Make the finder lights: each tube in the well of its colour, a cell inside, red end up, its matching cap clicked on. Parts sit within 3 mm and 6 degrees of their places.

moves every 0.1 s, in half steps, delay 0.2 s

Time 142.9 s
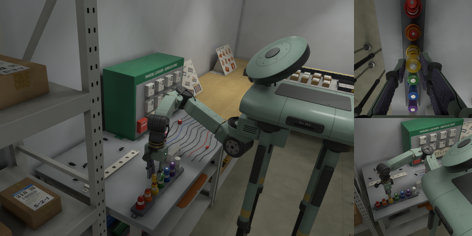C525 R491683491500600500412500548027e514627579

hold
R500510498
R500522498
R500530498
R500532500500500502500
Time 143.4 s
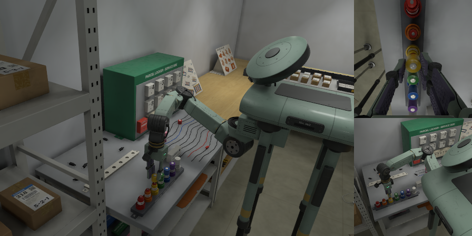C525 R491684491500600500412500547027e514628579

R500532500
R500528500
R500522500
R500520500
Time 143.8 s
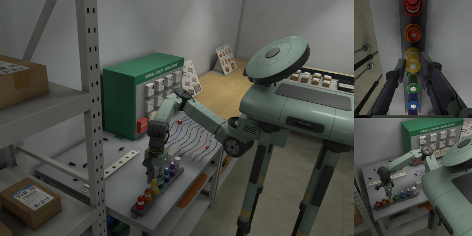C525 R491690491499600500412500547027e513630579

R500504500
R500490500
R500486500
hold
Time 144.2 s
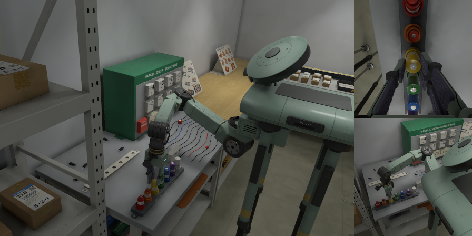C525 R491690491500600500412500547027e513630579

hold
hold
hold
R500506500
